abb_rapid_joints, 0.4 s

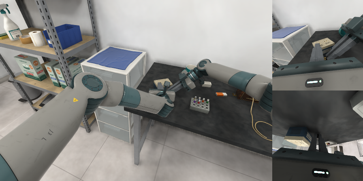R joints 75 50 -85 63 128 -65 -79, 729 -332 20, 15 68 -72, -98 21 -1, 9. L joints 88 -20 -125 67 -166 64 119, 762 -291 70, 93 -27 -25, -28 -96 0, 0. Torso joints 630. Camera 135 -19 567, 76 -15 -63, -20 -98 0
T_ROB_R: MoveAbsJ [74.7,50.3,-84.7,63.1,128.1,-64.9,-79.0], vmax, fine, tool0;
T_ROB_R: g_MoveTo 8.7;
T_ROB_L: MoveAbsJ [87.6,-20.4,-125.3,66.8,-166.3,63.6,119.3], vmax, fine, tool0;
T_ROB_L: g_MoveTo 0.0;
Set_torso [630.0];

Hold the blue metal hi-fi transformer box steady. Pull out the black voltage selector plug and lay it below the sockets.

T_ROB_R: MoveAbsJ [74.5,49.5,-84.5,61.3,128.4,-65.6,-79.9], vmax, fine, tool0;
T_ROB_R: g_MoveTo 0.0;
T_ROB_L: MoveAbsJ [86.9,-20.5,-125.3,65.9,-164.3,61.6,117.8], vmax, fine, tool0;
Set_torso [628.8];
